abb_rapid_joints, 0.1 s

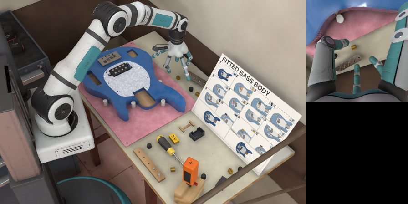R joints -26 49 76 0 55 -1, 642 283 71, 0 0 -100, 90 44 0, 74, tips 0 -45 146, 113 -36 129, 27 36 147, -26 36 147, -109 -35 133. Torso joints 665. Base. Camera 107 -1004 1354, 21 64 -74, 94 -33 -2
MoveAbsJ [-25.8,49.2,76.0,0.2,55.0,-0.7], vmax, fine, tool0;
g_MoveTo 74.0;
Set_thumb [0.0,-44.9,146.3];
Set_index [112.9,-36.3,129.0];
Set_middle [26.6,36.3,146.5];
Set_ring [-26.3,36.5,146.6];
Set_little [-109.3,-35.1,132.5];
Set_torso [665.1];
Set_base [0.0,0.0,0.0];

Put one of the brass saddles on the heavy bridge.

MoveAbsJ [-24.5,52.5,73.1,0.2,54.2,-8.0], vmax, fine, tool0;
g_MoveTo 73.8;
Set_thumb [0.0,-45.1,146.3];
Set_index [113.6,-36.8,128.6];
Set_middle [26.6,36.1,146.5];
Set_ring [-26.5,36.9,146.5];
Set_little [-112.9,-36.3,128.8];
